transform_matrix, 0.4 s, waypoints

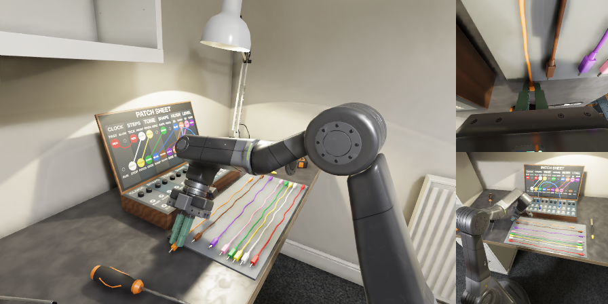R 548 245 760, -28 51 -82, -88 -48 0, 10. Camera 66 427 1183, 78 -52 -33, -54 -84 5
matrix: 0.395 -0.876 -0.277 0.548 -0.715 -0.482 0.507 0.245 -0.577 -0.002 -0.817 0.760; gripper: 0.010

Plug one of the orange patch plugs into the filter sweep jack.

matrix: 0.372 -0.877 -0.305 0.558 -0.673 -0.481 0.562 0.227 -0.639 -0.004 -0.769 0.776; gripper: 0.000
